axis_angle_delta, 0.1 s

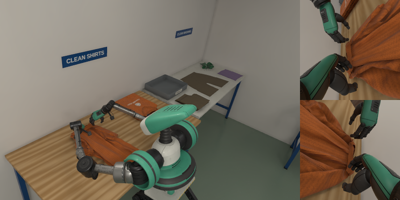R 739 -57 878, 30 -23 -93, 42 90 -9, 48, tips 15 15 124, 21 78 125, 4 78 125, -12 78 122, -27 81 109. L 724 139 876, 33 16 -93, -44 90 0, 47, tips 15 -15 124, 21 -78 126, 4 -78 125, -12 -78 121, -27 -80 109. Base. Camera -367 821 1964, 50 -70 -51, -77 -63 11

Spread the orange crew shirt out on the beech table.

right position: 0.0 0.1 -0.4; gripper: 4.7; thumb: 0.0 0.0 0.0; index: 0.0 0.0 0.0; middle: 0.0 0.0 0.0; ring: 0.0 0.0 0.0; little: 0.0 0.0 0.0
left position: 0.1 -0.1 -0.4; gripper: 4.1; thumb: 0.0 -0.5 0.0; index: 0.0 0.5 0.0; middle: 0.0 0.5 0.0; ring: 0.0 0.4 0.0; little: 0.0 0.4 0.0
base: 0.0 0.0 0.0
